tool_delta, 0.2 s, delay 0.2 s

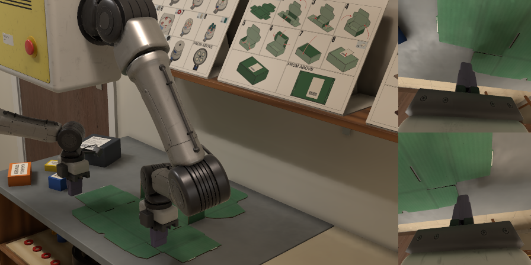R -96 801 1417, 0 100 0, 67 0 -74, 0. L -366 800 1712, 0 100 0, 67 0 -74, 0. Base. Camera 855, 0 34 94, 100 -1 0

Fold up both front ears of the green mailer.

R498501501500500500501 L498499501500500500500 B500500500
